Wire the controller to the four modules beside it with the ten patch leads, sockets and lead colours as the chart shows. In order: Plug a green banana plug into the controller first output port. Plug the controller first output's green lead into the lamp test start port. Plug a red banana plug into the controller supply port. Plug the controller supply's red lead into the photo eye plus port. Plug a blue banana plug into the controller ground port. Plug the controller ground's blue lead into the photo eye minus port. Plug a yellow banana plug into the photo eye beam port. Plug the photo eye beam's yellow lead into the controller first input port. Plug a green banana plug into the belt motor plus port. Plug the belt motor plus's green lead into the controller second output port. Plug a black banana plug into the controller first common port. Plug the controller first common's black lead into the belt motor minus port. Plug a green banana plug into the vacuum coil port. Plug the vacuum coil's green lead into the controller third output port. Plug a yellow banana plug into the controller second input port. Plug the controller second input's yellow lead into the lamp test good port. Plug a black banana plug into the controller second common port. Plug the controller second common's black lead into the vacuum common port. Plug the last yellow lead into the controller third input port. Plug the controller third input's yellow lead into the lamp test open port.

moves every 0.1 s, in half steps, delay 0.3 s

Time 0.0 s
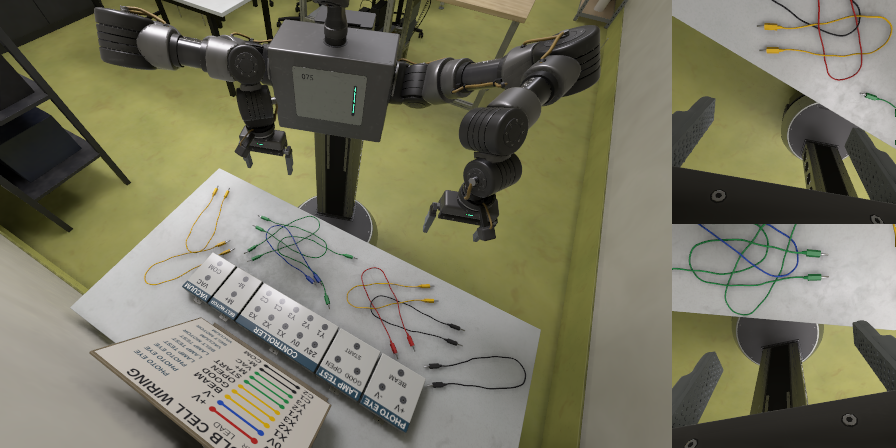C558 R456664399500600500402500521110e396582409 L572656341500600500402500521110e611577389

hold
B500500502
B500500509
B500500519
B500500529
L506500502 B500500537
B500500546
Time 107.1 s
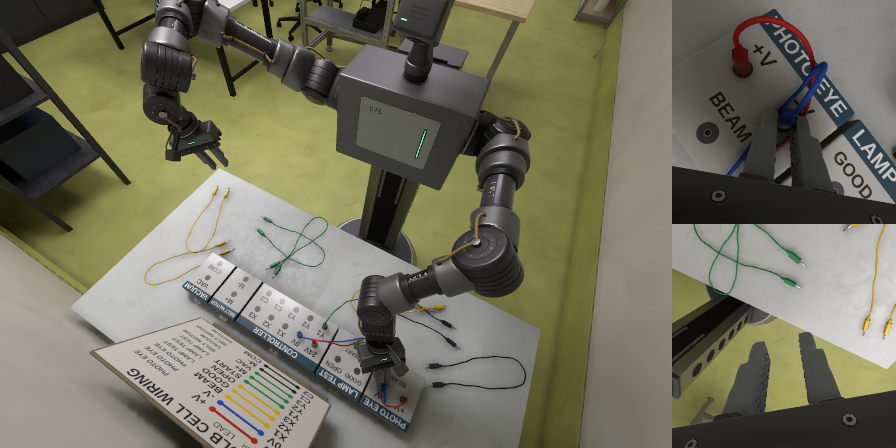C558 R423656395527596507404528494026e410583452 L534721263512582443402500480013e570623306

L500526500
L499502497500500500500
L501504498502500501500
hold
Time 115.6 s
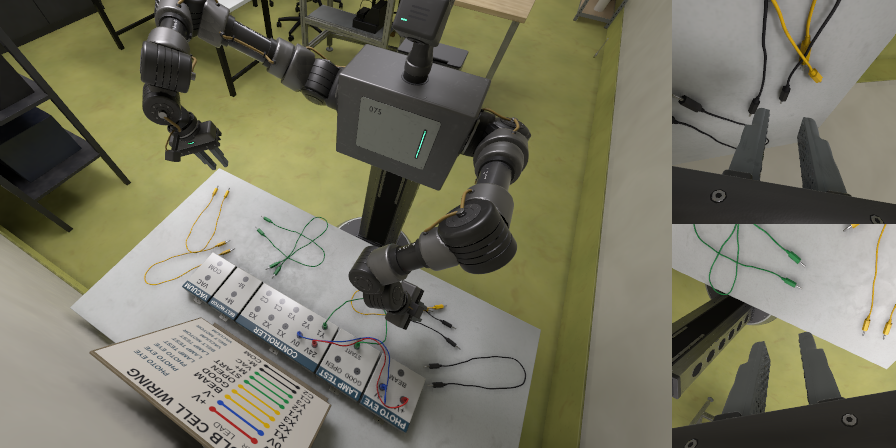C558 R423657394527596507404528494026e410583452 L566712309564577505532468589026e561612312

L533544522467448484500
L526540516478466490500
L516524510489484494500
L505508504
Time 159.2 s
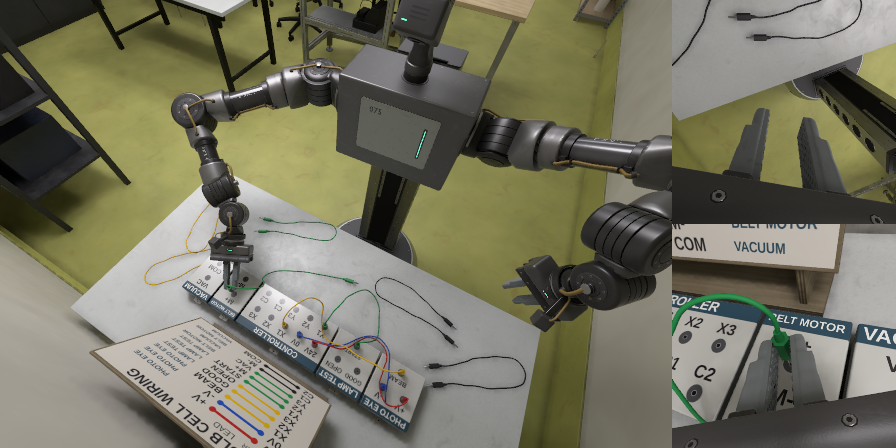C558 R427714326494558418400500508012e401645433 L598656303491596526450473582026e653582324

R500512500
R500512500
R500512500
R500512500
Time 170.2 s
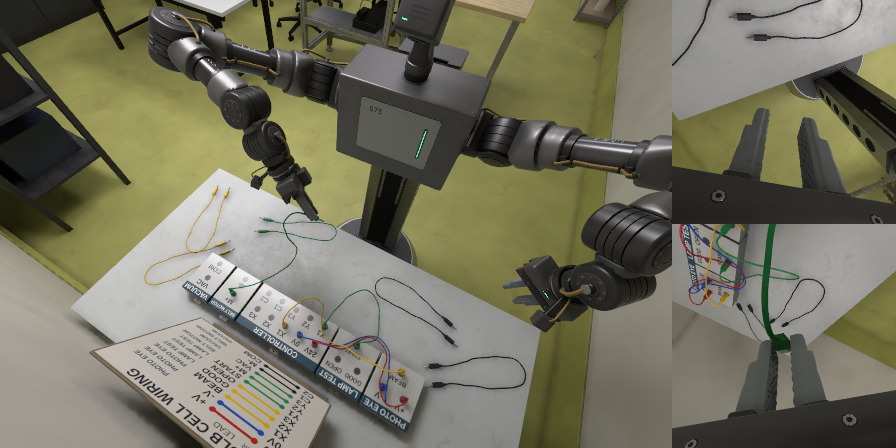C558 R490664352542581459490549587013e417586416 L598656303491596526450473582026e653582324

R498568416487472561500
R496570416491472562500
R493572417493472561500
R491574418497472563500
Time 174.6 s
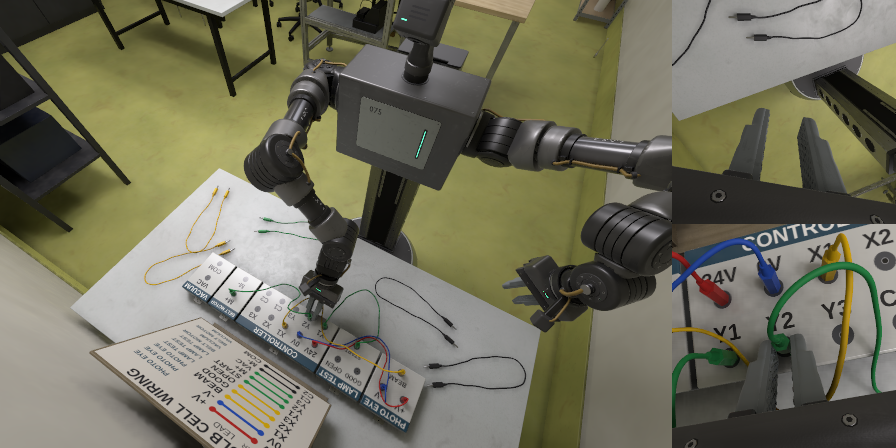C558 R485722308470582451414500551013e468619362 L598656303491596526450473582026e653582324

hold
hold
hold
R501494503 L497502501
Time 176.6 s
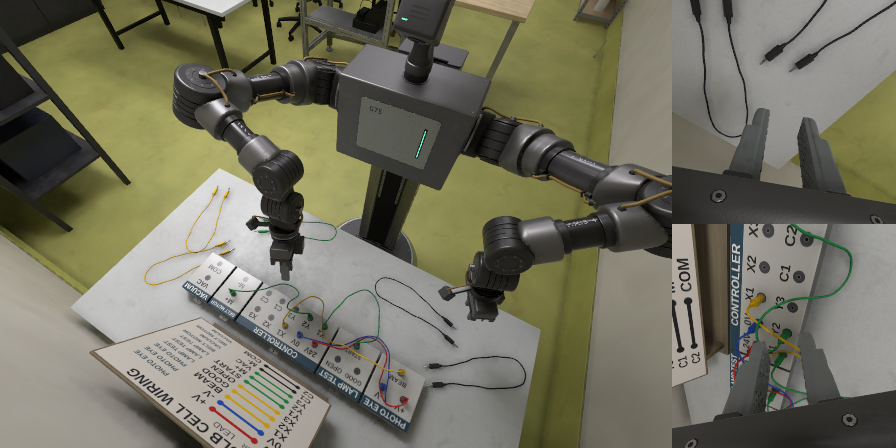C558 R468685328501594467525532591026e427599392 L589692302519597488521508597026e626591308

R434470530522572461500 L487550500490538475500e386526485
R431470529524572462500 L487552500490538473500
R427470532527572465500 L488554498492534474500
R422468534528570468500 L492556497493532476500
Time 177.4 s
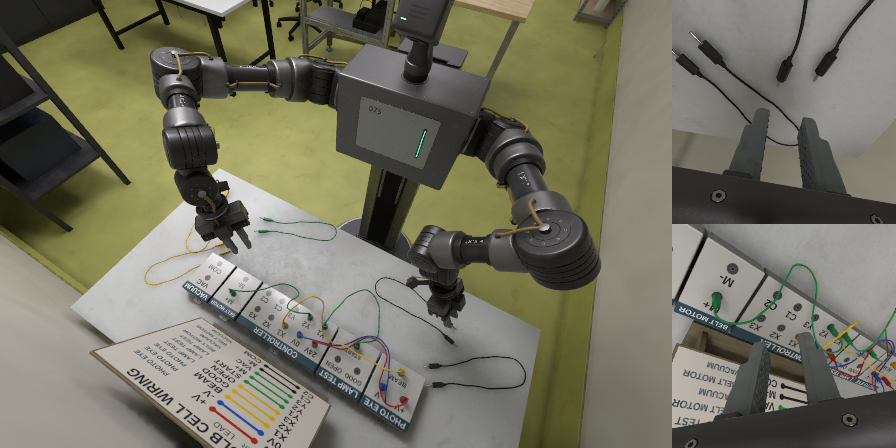C558 R439672341527595483595476521026e411602414 L584714302537585462568503573026e586608303

R402456544524542485500e521452501 L506524496
R404458543521532488500e530452487 L503510499
R417464537513518494500e530460481
R432470529e524472479
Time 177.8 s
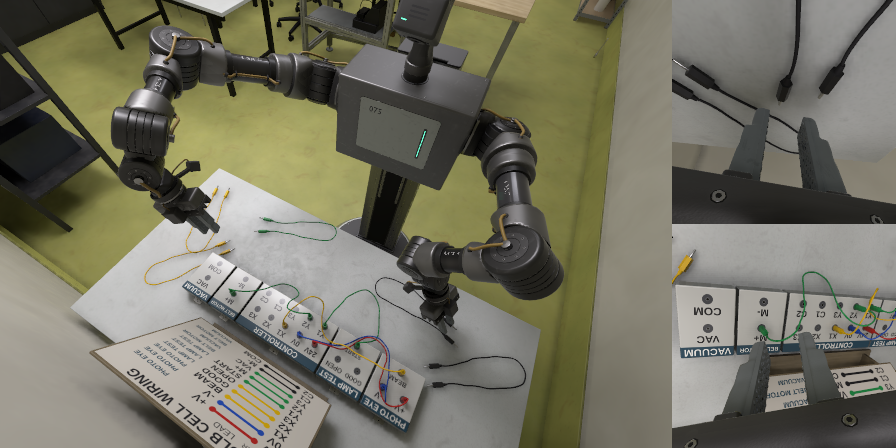C558 R419663349537592490590462478026e413593417 L585722300540582458572500569026e581618302

R462484516501500503500
R485494505
hold
hold
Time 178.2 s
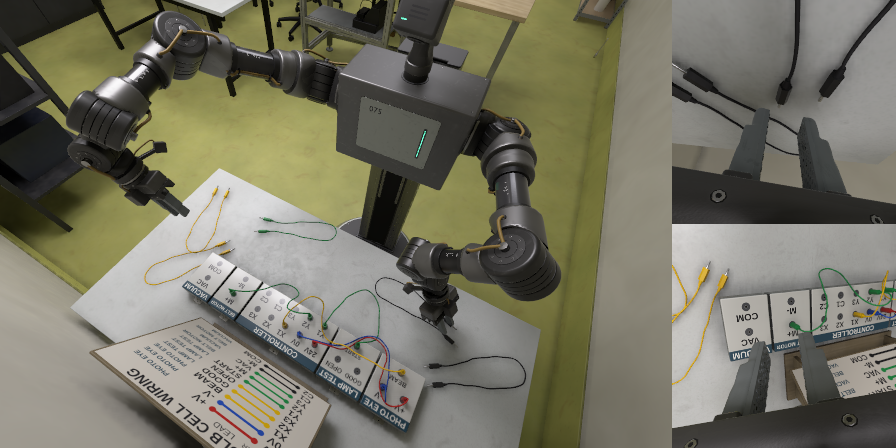C558 R405657356539592492586461468026e417587414 L585722300539582458572500569026e581618302

hold
hold
L507510492
L515524482
L521538478
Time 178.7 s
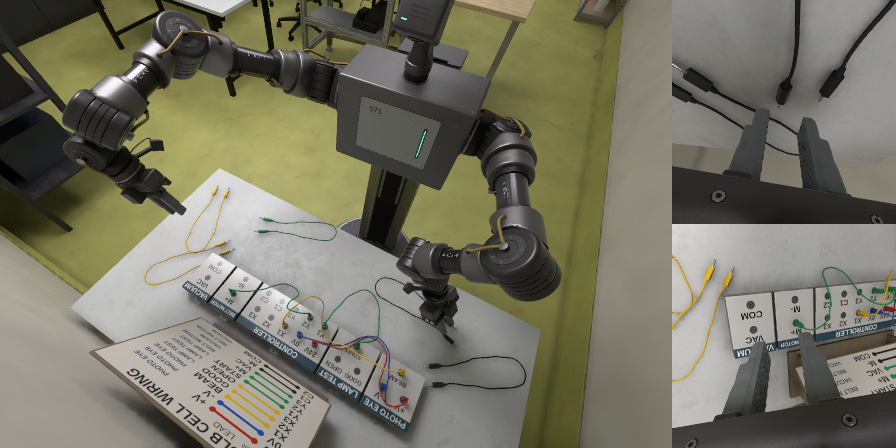C558 R405657356538592492587461468026e418587414 L585722300539582458572500569026e581618302

L521542478
L515540482500502500500
L511534487
L507524492
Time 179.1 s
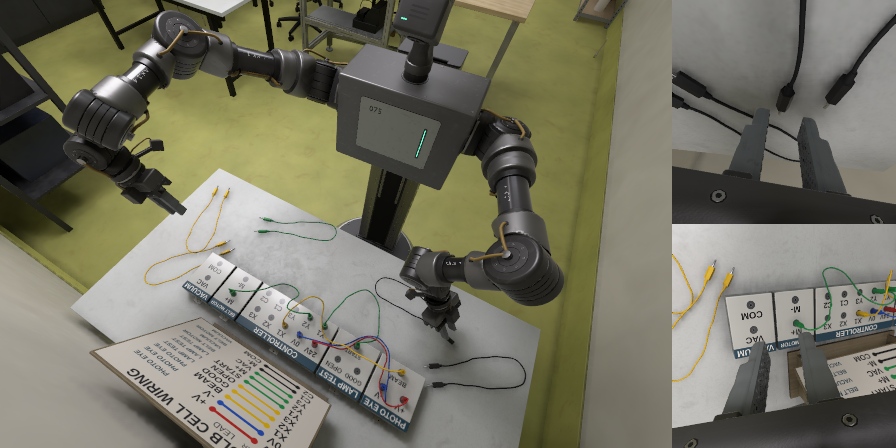C558 R405657356538592492587461468026e418587414 L588729296540582458572500569026e585623301

L506516496
hold
hold
L500500500
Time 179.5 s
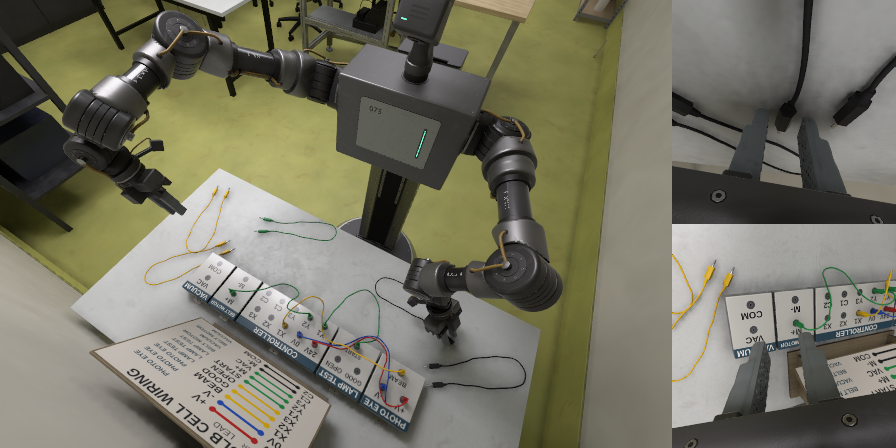C558 R405657356538592492587461468026e418587414 L590735294539582458573500569026e587628300

L500500500500500500474
hold
hold
hold
hold
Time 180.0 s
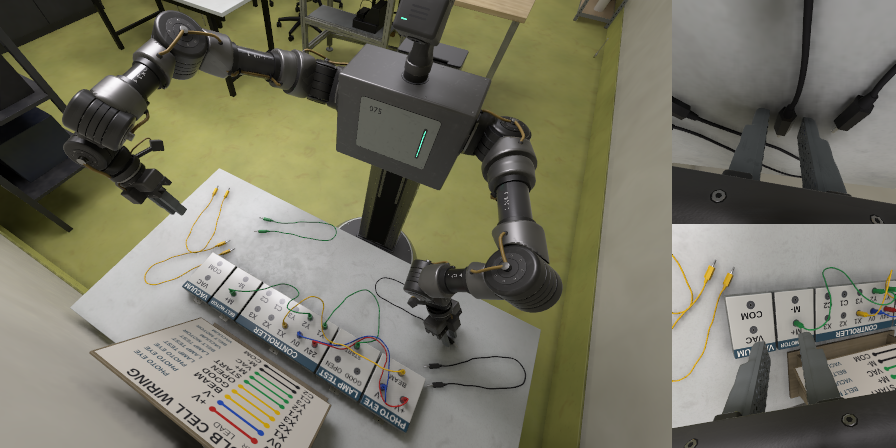C558 R405657356538592492587461468026e418587414 L590735294539582458573500569022e587628300

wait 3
L497464503e499464502
L493426508e496428505
L483396519501498503500
L475382529503498503500
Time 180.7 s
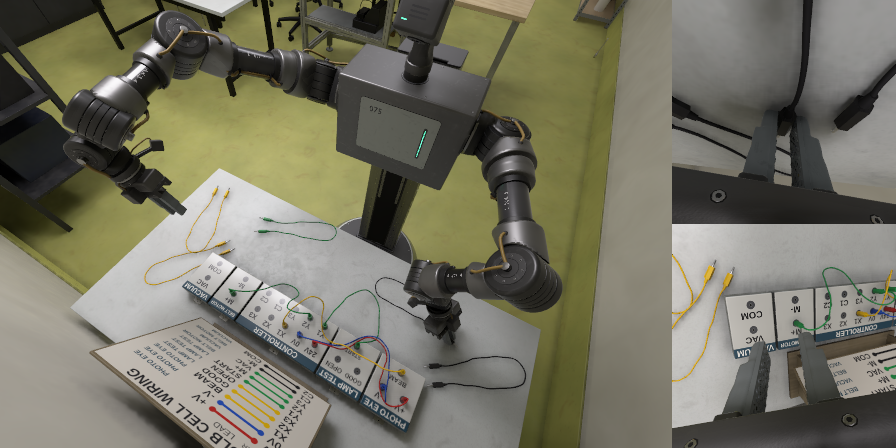C558 R405657356538592492587461468026e418587414 L590735294539582458573500569013e587626300

L470374536504498506500
L467372539504496508500e511380536
L466372543503494510500e513374547
L466372543505494510500e525374555
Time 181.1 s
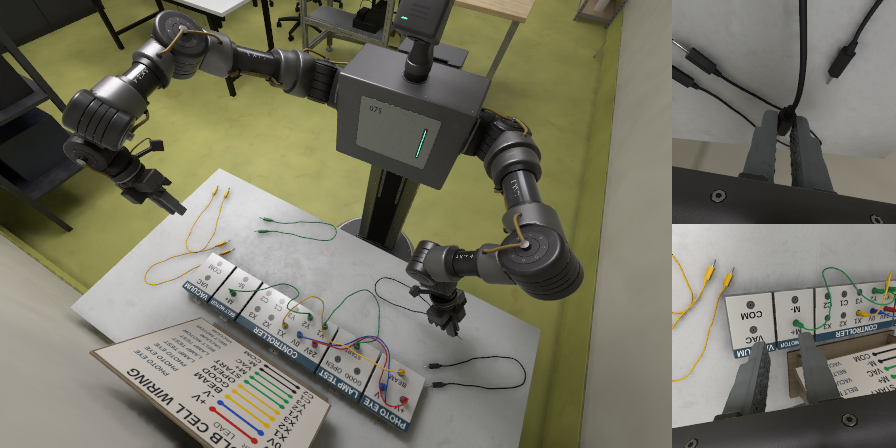C558 R405657356538592492587461468026e417587414 L586713298537583459573501569013e588605303

L466370543507496511500
L469368540506496513500e556382571
L473368535505494515500e564378588
L477364530507492515500e579390596
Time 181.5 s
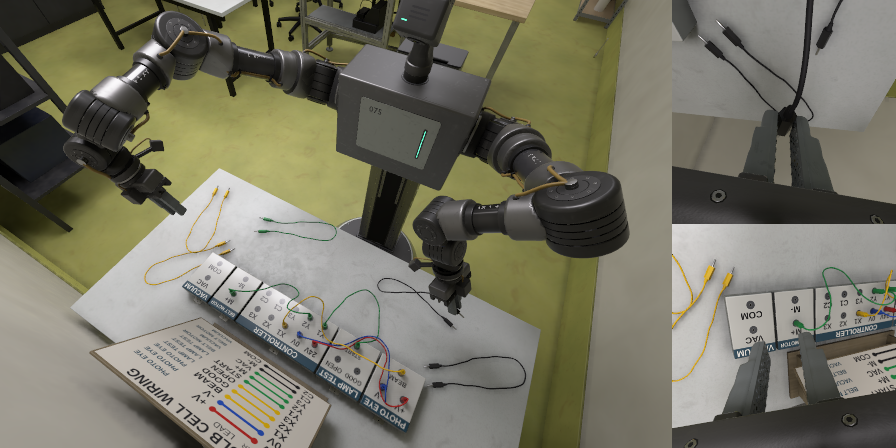C558 R405657356538592492587461468026e418587414 L579686307532587462570505571013e593579314

L480362527509492518500e592414588
L484362522510492519500e597438579
L488362515512492521500e591454572
L492362512511490523500
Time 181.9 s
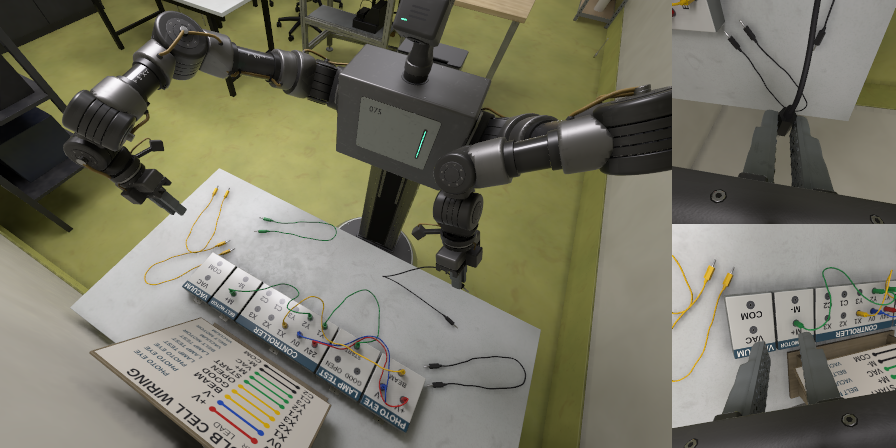C558 R405657356538592492587461468026e418587414 L574659314525591467567509574013e609557332

L492362510512488526500
L492362510516488527500
L488368511520486533500e541486546
L476376515523482536500e529490538
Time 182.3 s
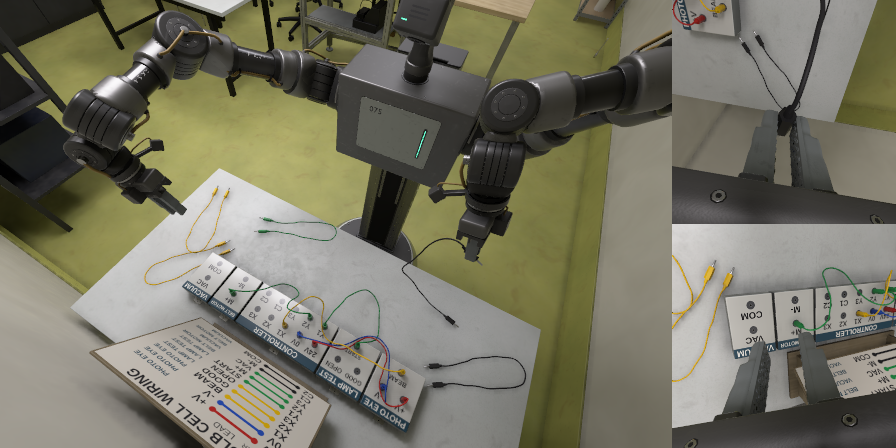C558 R405657356538592492587461468026e418587414 L572631317512596475560513579013e626550346

L451402531528480540500e518500510
L424436547530480540500e512514479
L398474561528484535500
L384500571526486528500
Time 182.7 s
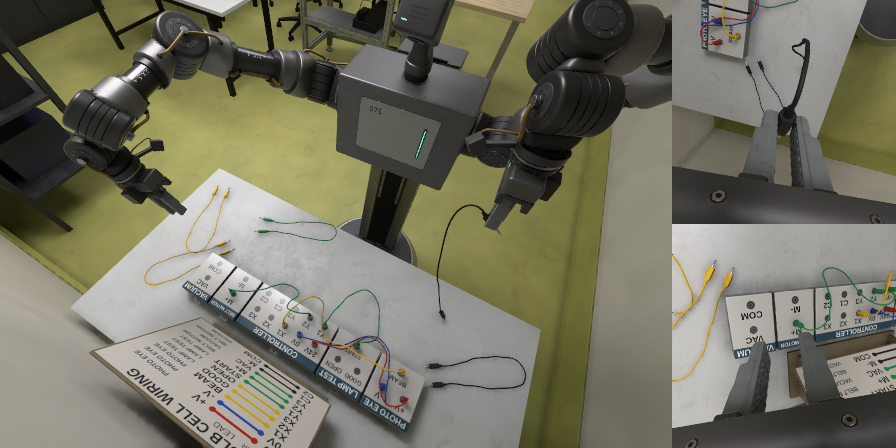C558 R405657356538592492587461468026e418587414 L568605320491599489548513587013e633548353

L378518576522490523500
L378524576519492519500
L376530575514494515500
L375534572512494513500
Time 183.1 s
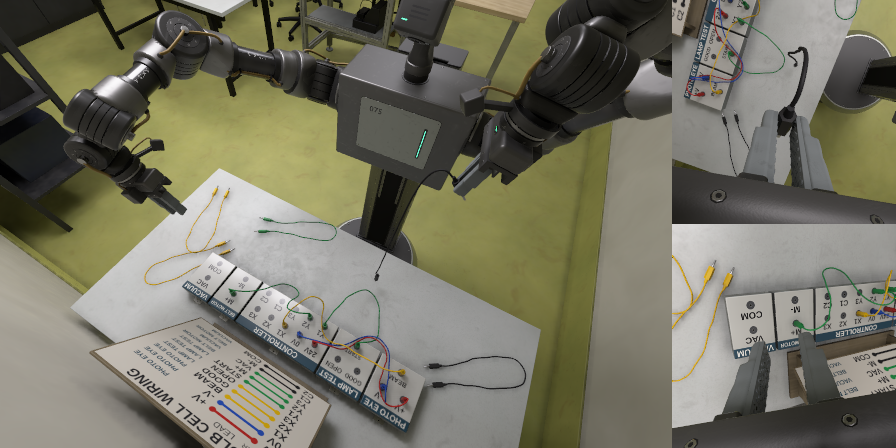C558 R405657356538592492587461468026e418587414 L548600334471596505536506593013e629553341

L374542564509496510500e398512470
L373548553507496509500e390510482
L368550536504496508500e382512492
L366554525501492509500e378518497
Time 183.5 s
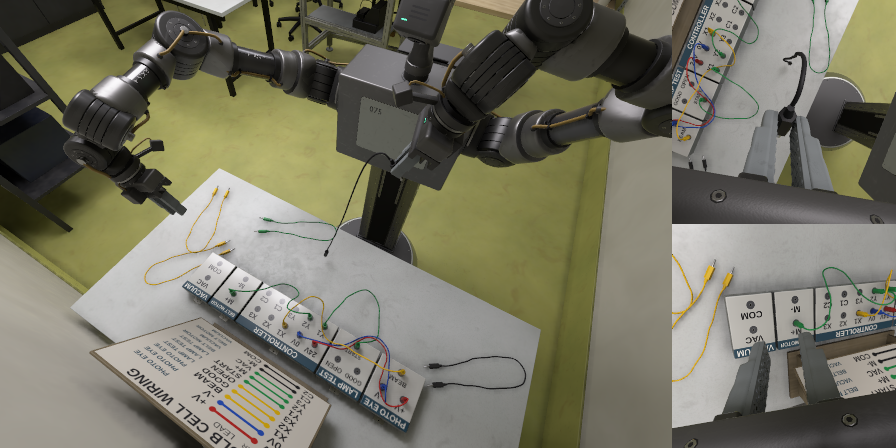C558 R405657356538592492587461468026e418587414 L523607348462592511531501595013e611556333

L369564515499490510500e382526499
L378576510498486512500e389536497
L386588504500484513500e396546495
L394598501499482515500e400554494
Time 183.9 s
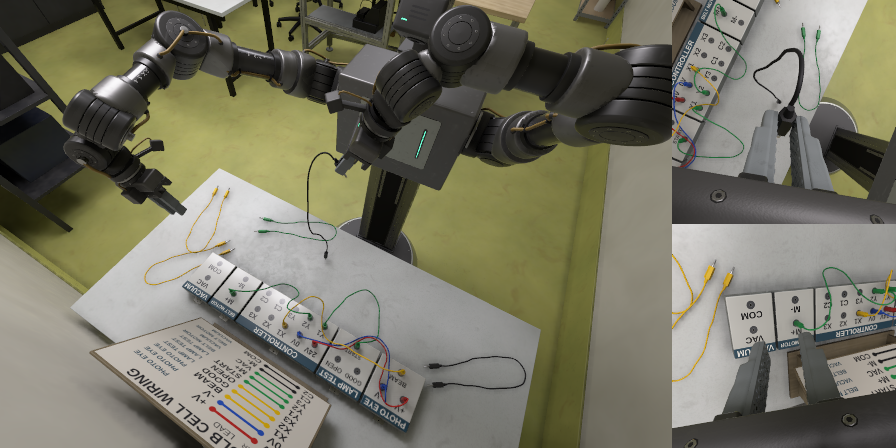C558 R405657356538592492587461468026e418587414 L497618356458590511527501596013e587559333

L402602495498482516500e407562493
L408610489498482516500e415570489
L421616478498480518500
L433622468497476520500
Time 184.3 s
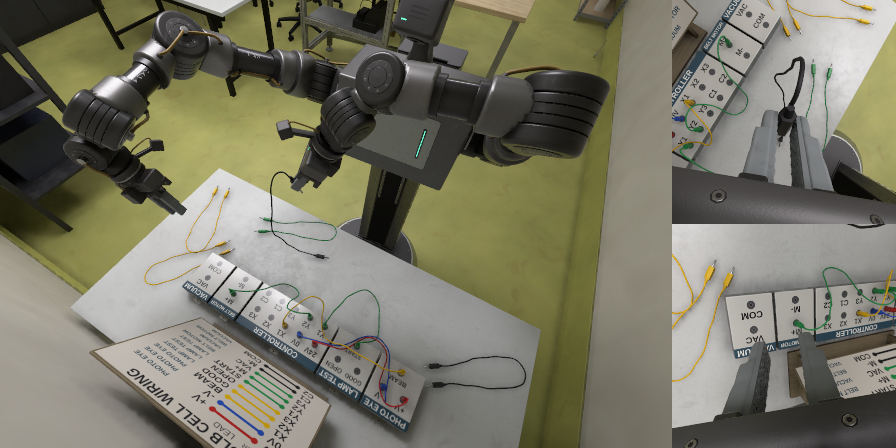C558 R405657356538592492587461468026e418587414 L475636357450587505517504599013e567569332

L453622452498474523500e457594466
L472622441500474523500e475598457
L491618429500474525500e498602446
L506618422501474526500e512608441
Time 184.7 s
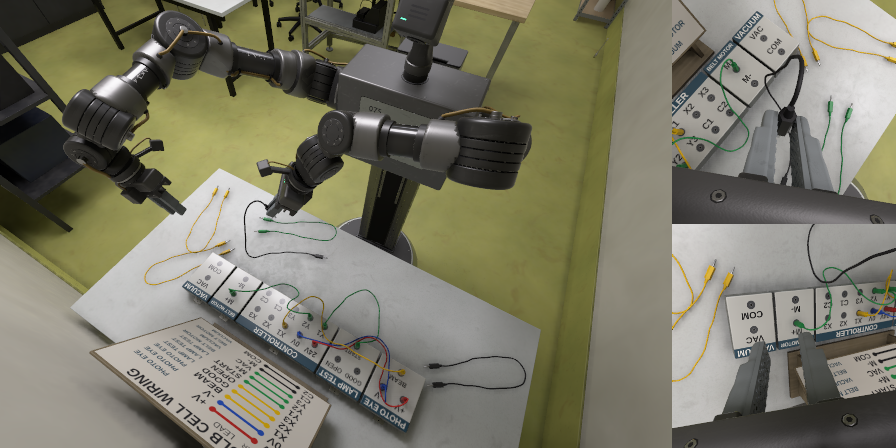C558 R405657356538592492587461468026e418587414 L459660352440580496502506600013e553587328

L519614417501476526500e531614437
L525612418501478526500e540618440
L527612423500480523500e546622448
L525608430502482520500e540612463
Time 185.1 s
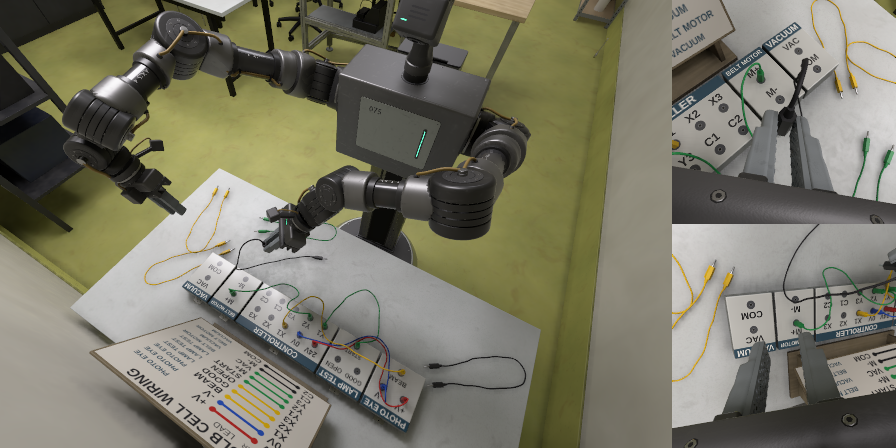C558 R405657356538592492587461468026e418587414 L458683338429569485483504599013e555607317

L519598447
L513582464500496506500
L508550484
L504520495
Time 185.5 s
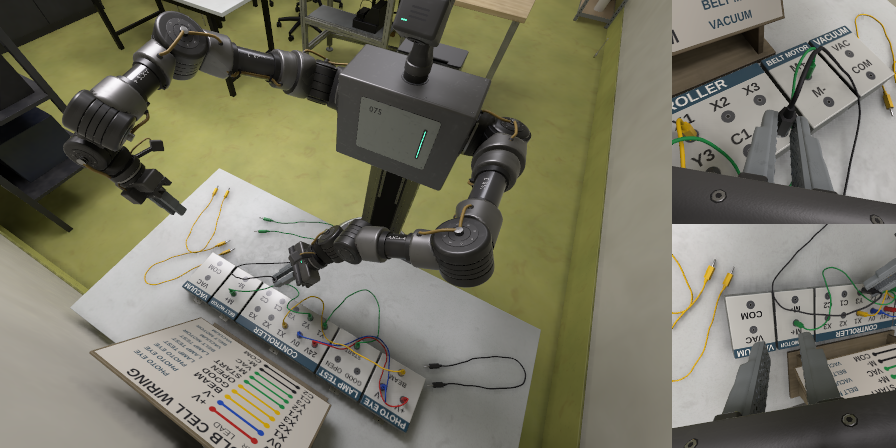C558 R405657356538592492587461468026e418587414 L462705323423559477471500596013e562629309

hold
hold
hold
L500502500
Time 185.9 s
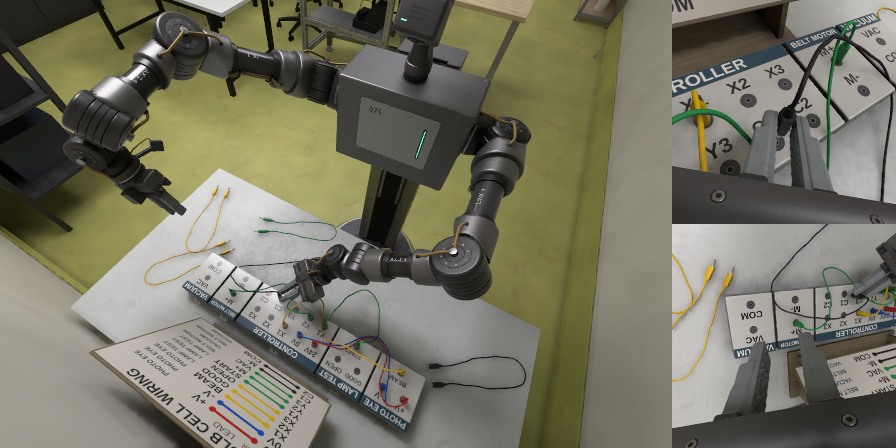C558 R405657356538592492587461468026e418587414 L464713320422557476470499595013e564635309

L502508501498500499500
L502510501
L502512501e504520499
L502512501e510524497
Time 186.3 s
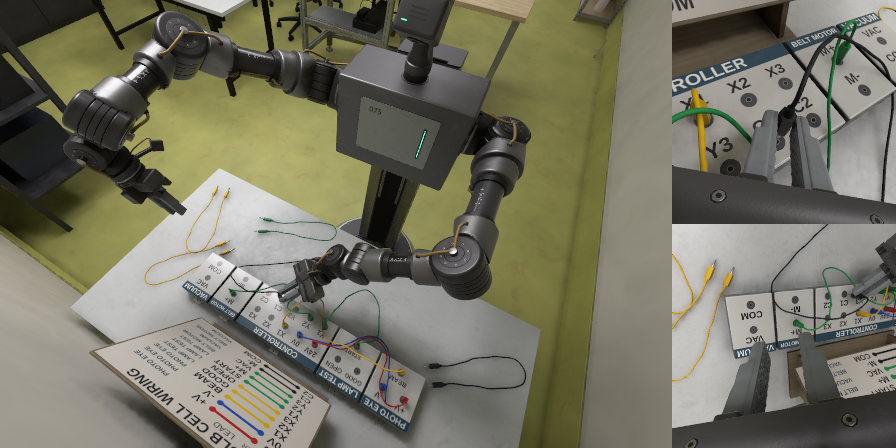C558 R405657356538592492587461468026e418587414 L464714320422557476470500595013e563636309

L502512501e507522498
L500510500e502514501
L500510500e499510502
L500512500e499510502
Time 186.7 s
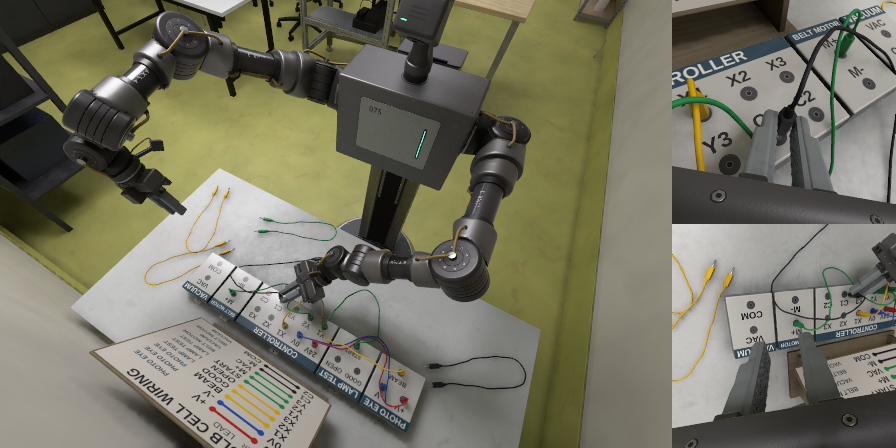C558 R405657356538592492587461468026e418587414 L464717321422558476470500595013e564640309

L502514501e499512502
L502514501e499510502
L503516499501500498500e499510502
L502518501
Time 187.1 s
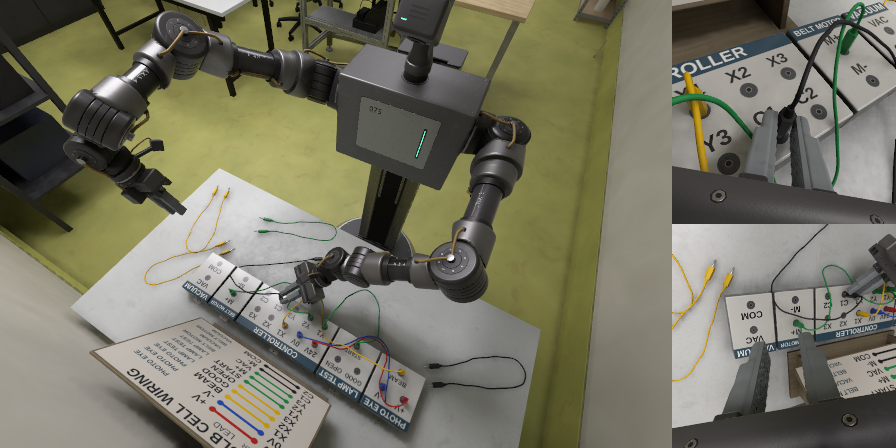C558 R405657356538592492587461468026e418587414 L464718321422557475470500595013e565642309

L502516501
L502520501
L503524499
L503528499
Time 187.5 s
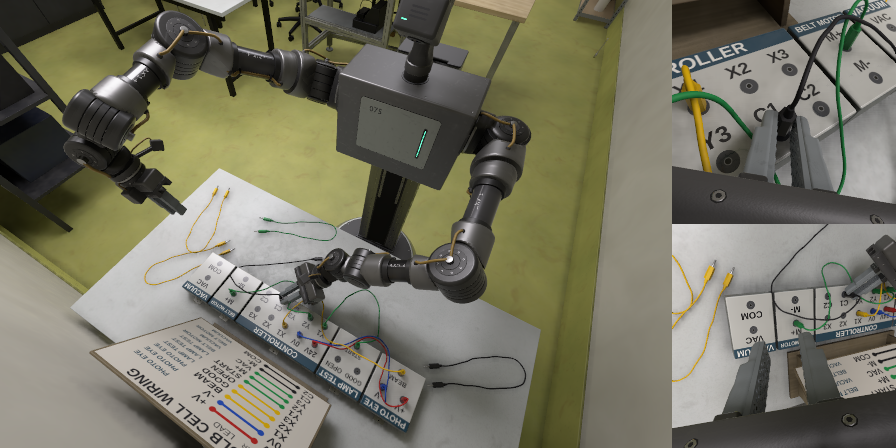C558 R405657356538592492587461468026e418587414 L464720321421556475470500595013e565643309

L502526501
L499502497501500498500
L501502498
hold
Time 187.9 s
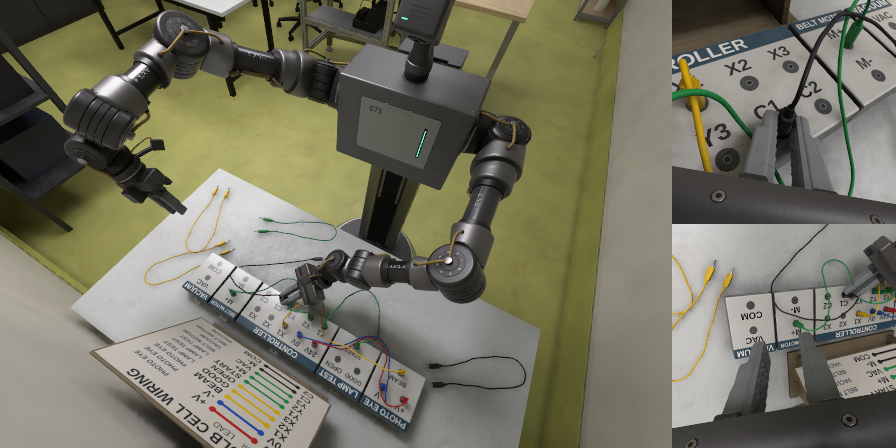C558 R405657356538592492587461468026e418587414 L464721320421556475470500595013e565645309

hold
hold
hold
L502500501499500496500
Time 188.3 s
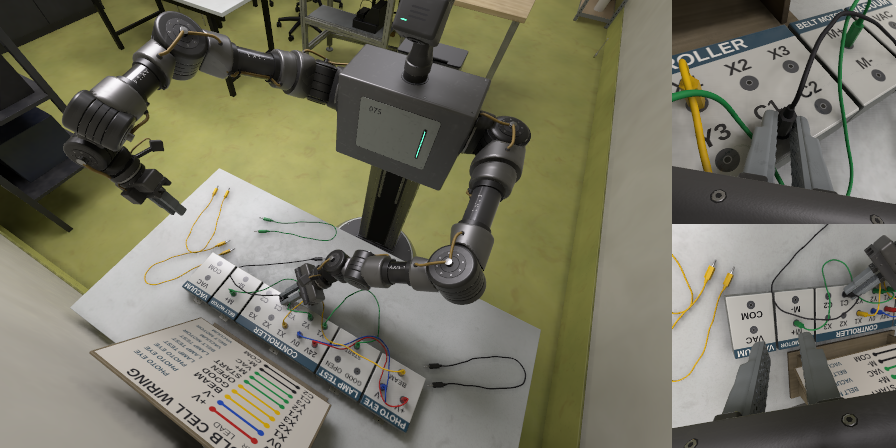C558 R405657356538592492587461468026e418587414 L464721320421556475470500595013e565645309

L502498501
hold
hold
L502498501500500500513
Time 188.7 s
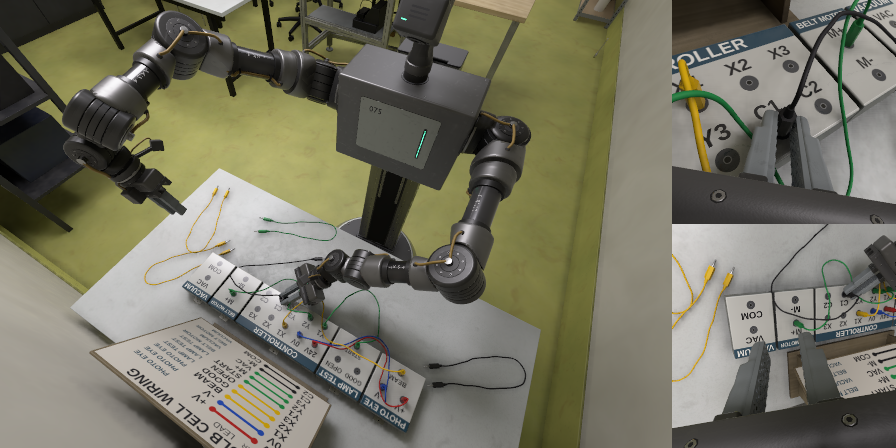C558 R405657356538592492587461468026e418587414 L464721320422558475470501595013e565644309

hold
hold
hold
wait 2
R504502499 L504496499
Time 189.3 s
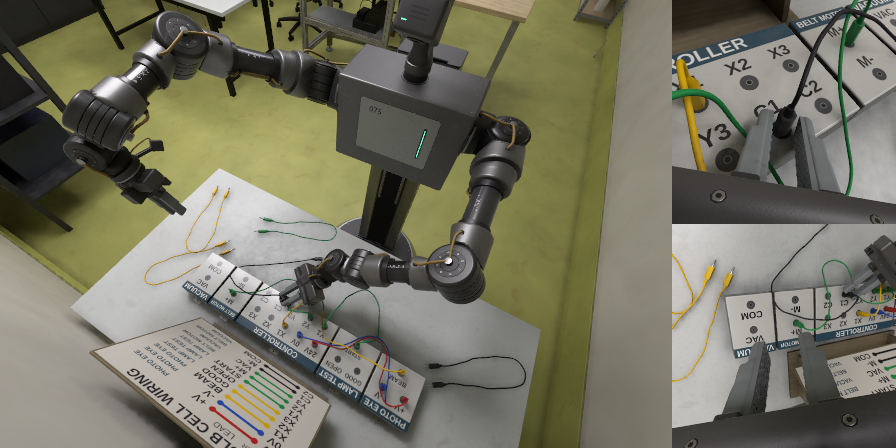C558 R405657356538592492587461468026e418587414 L464721321422557475470501595026e565644309

R529510502498494499500 L523474506
R557520505494484498500 L545448512e533458480
R580534507491474497500 L564424516503500497500e549432470
R591550507487466495500 L580414513506500494500e554410472
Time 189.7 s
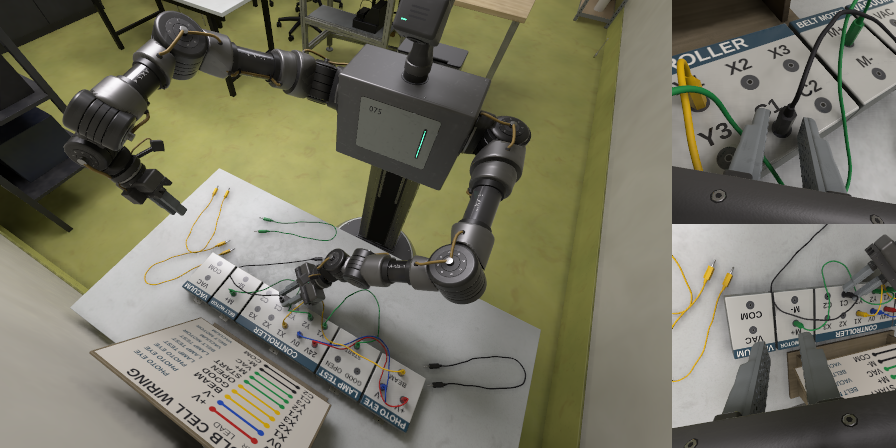C558 R407658356539592492587461470026e417587415 L465719321422558475470501595026e566643308

R591566507483456494500 L592414505516500484500e563392478
R587578505480450491500 L599424497526502475500e569382486
R582584503476444489500 L606434489530500470500e579384494
R577582504472440488500 L612442484531500466500
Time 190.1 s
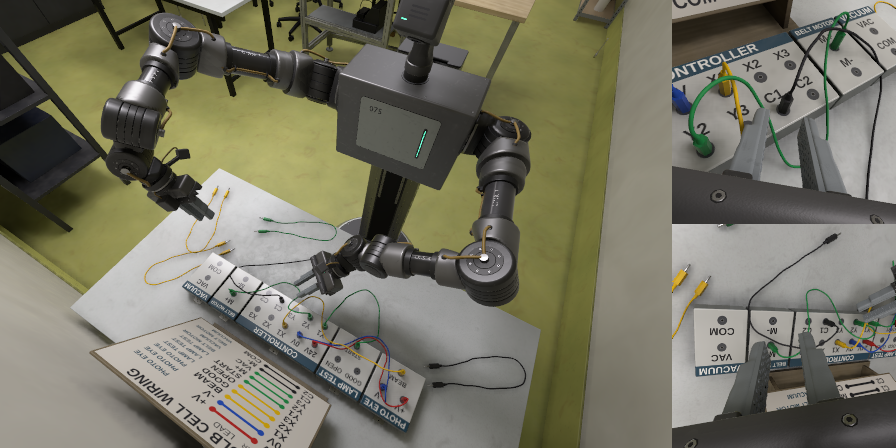C558 R424668357542590494590457494026e410594423 L481703323425562478470497595026e577626303

R575578505469436487500 L619448481529500466500
R575574505465434485500 L622450479529498466500
R575570505463434485500 L624454480529498466500e592432516
R575568505461434484500 L626454479527498465500e588438521
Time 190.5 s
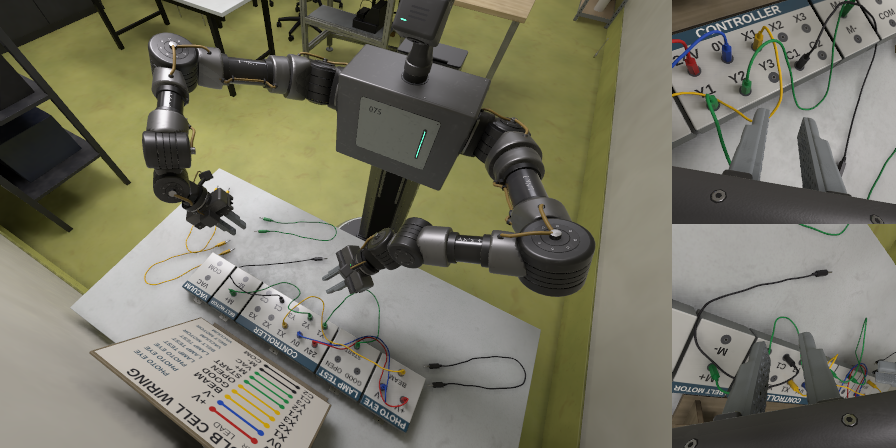C558 R440684358551586498580454539026e407604422 L503690320440580493468485593026e595605302

R573564504459436483500 L626454479525498466500e585448524
R575564505457436483500 L629454478522498467500e582458525
R576566506457440483500 L629454476521498471500e579462528
R580570507457442483500e508562465 L631454476519498471500e576464531
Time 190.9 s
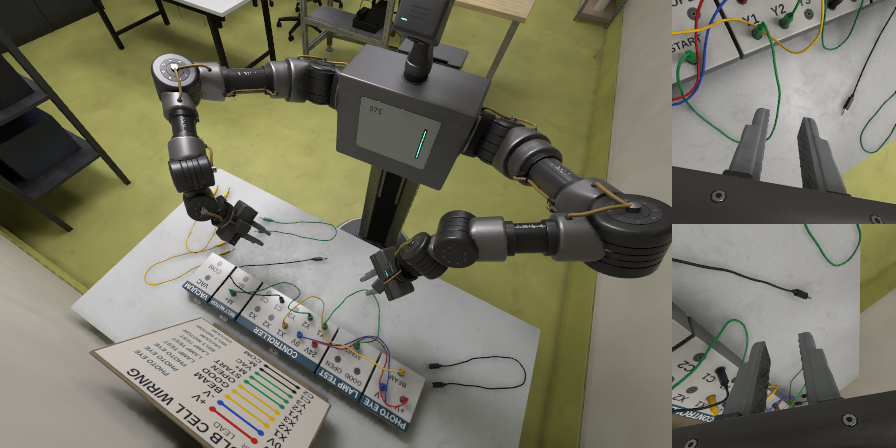C558 R456698359560580502546463581026e407613417 L529681316460591508462476589026e614593305

R576572506461450484500e510568465 L633454477518498474500e574476530
R566572504467458486500e514564467 L631454478514498477500e573490528
R552568503475472491500 L633454477512498479500e572492530
R539560503485484495500 L633454477510498482500e564486535
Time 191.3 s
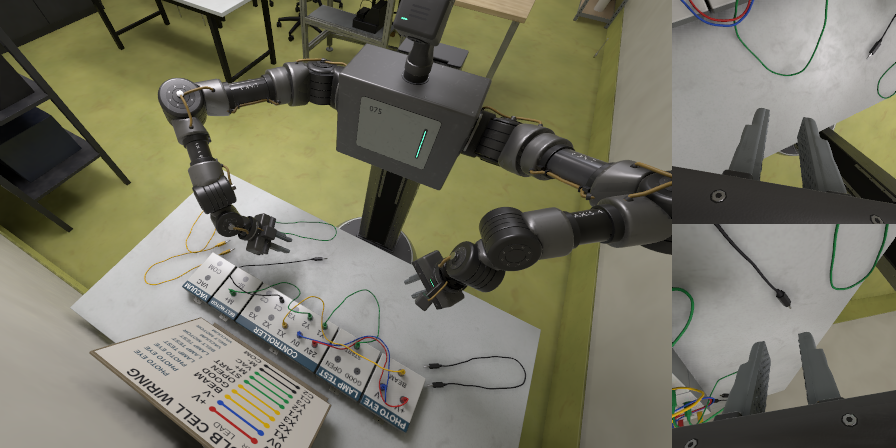C558 R472712360568573505506487599026e408625409 L555671311477595519456473585026e631587311

R520534503492494497500 L626454479509498486500e559482538
R508514503 L619456481506500489500e549476541
L601464485503500492500e540478537
R499500502500500500500 L581470486
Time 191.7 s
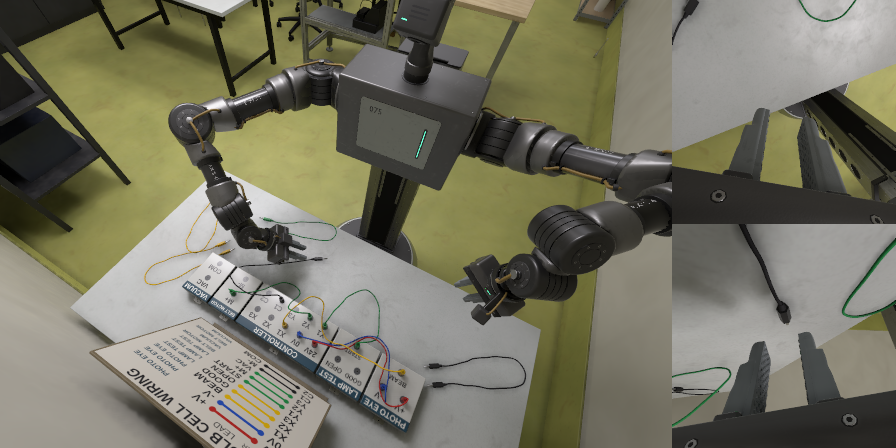C558 R480724360570571507491500600026e411634404 L581662306487596525451472583026e646585318

L548484491
hold
L503500499
R498500499
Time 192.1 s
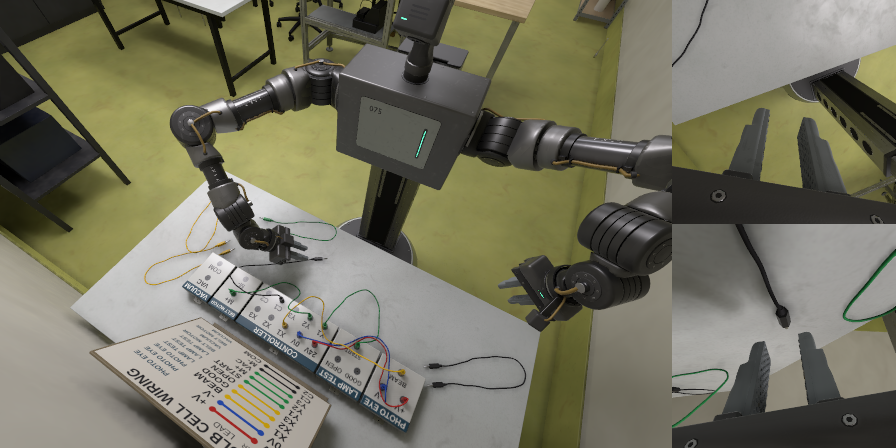C558 R480724360570571506491500600026e411634404 L598656303489596526451472582026e654582325

L499498502501500498500
hold
hold
R515508501
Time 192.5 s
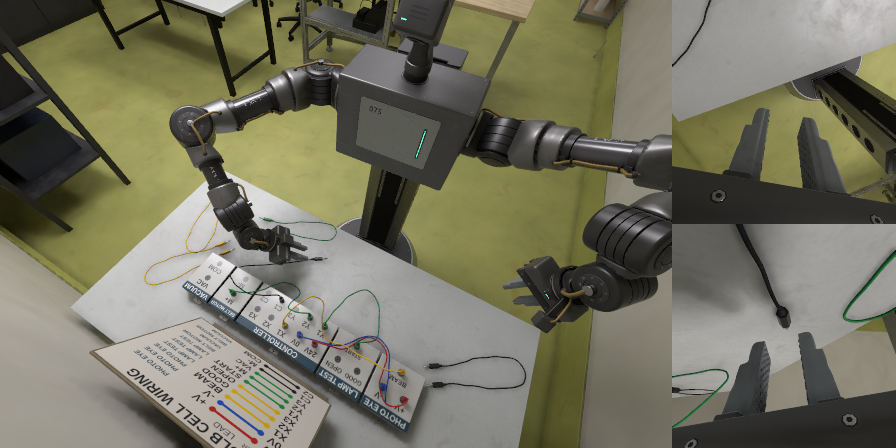C558 R480724360570571506491500600026e411634404 L598656303490596527450472582026e653582325

R528518504500502500500
R538530505500504500500
R538534505500506500500
R535536504 L500500500
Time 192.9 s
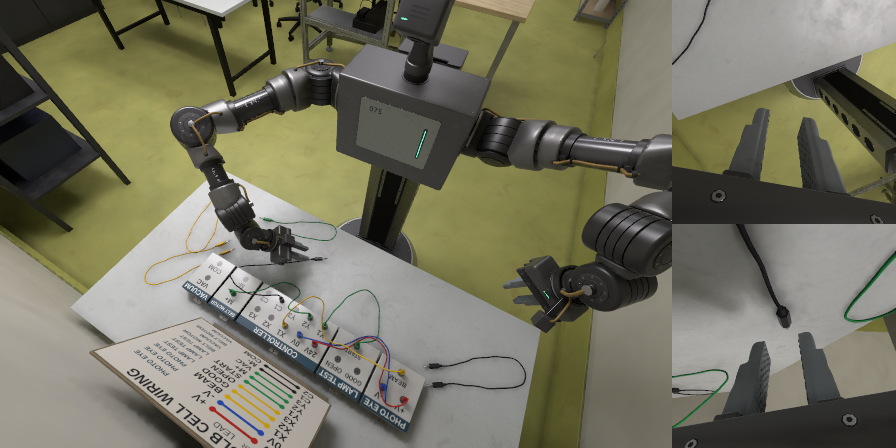C558 R483725360570571506492500600026e412636403 L598656303491596527450472582026e653582325

R527532503
R516526502
R508516501
R504508499
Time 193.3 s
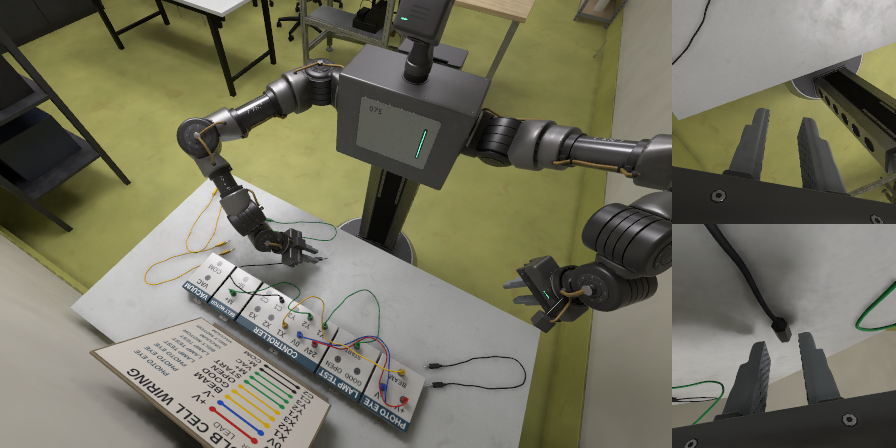C558 R490733361571571504494500600026e414642401 L598656303491596527450472582026e653582325

hold
hold
R500500500500502500474
hold
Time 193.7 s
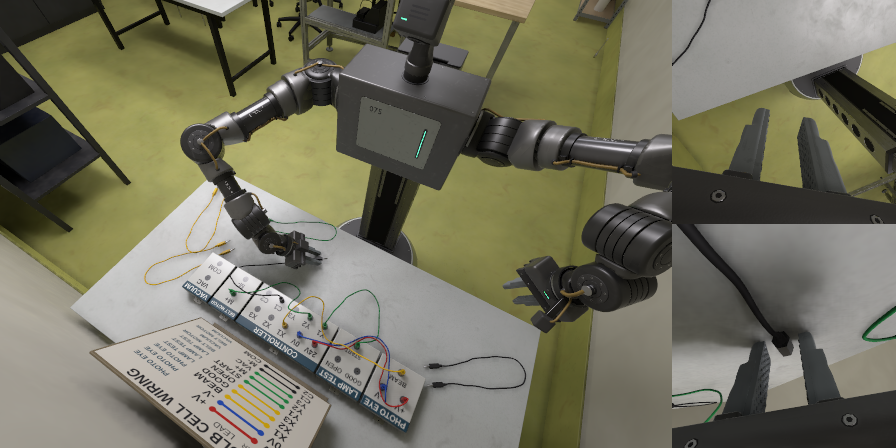C558 R491735361571571504494500600026e415644400 L598656303491596527450472582026e653582324

hold
hold
hold
hold
hold
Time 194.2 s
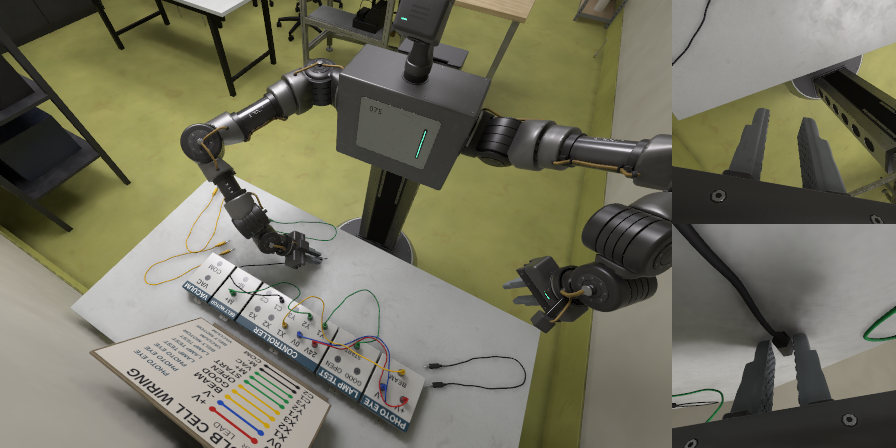C558 R491735361571571504495500600013e414644401 L598656303491596527450472582026e653582325

hold
R496470499506506502500
R492440497511518504500
R485424495525540509500
R480430495537560509500
R475436491543572509500
